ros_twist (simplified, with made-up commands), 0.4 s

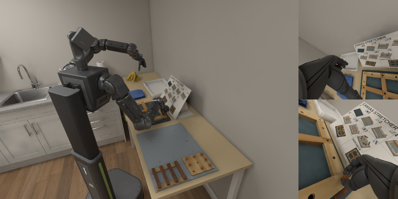R 525 -292 883, 2 1 -100, 99 -16 2, 11, tips 12 26 105, 20 49 106, 5 50 105, -8 34 54, -17 33 49. L 550 -91 1277, 0 0 -100, -100 0 0, 81, tips 13 10 103, 18 -89 104, 3 -90 105, -11 -90 102, -24 -88 86. Base. Camera -522 -829 1682, 73 48 -48, 50 -86 -8

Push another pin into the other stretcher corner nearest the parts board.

right_twist: {linear: {x: -0.001, y: 0.002, z: -0.008}, angular: {x: 0.00, y: 0.00, z: 0.00}}
right_gripper: {position: 0.000}
right_thumb: {thumb_x: 0.000, thumb_y: 0.005, thumb_z: -0.003}
right_index: {index_x: 0.000, index_y: 0.000, index_z: 0.000}
right_middle: {middle_x: 0.000, middle_y: 0.000, middle_z: 0.000}
right_ring: {ring_x: 0.000, ring_y: 0.002, ring_z: 0.004}
right_little: {little_x: 0.000, little_y: 0.000, little_z: 0.000}
left_twist: {linear: {x: 0.000, y: 0.000, z: 0.000}, angular: {x: 0.00, y: 0.00, z: 0.00}}
left_gripper: {position: 0.081}
left_thumb: {thumb_x: 0.000, thumb_y: 0.000, thumb_z: 0.000}
left_index: {index_x: 0.000, index_y: 0.000, index_z: 0.000}
left_middle: {middle_x: 0.000, middle_y: 0.000, middle_z: 0.000}
left_ring: {ring_x: 0.000, ring_y: 0.000, ring_z: 0.000}
left_little: {little_x: 0.000, little_y: 0.000, little_z: 0.000}
cmd_vel: {linear: {x: 0.000, y: 0.000}, angular: {z: 0.000}}
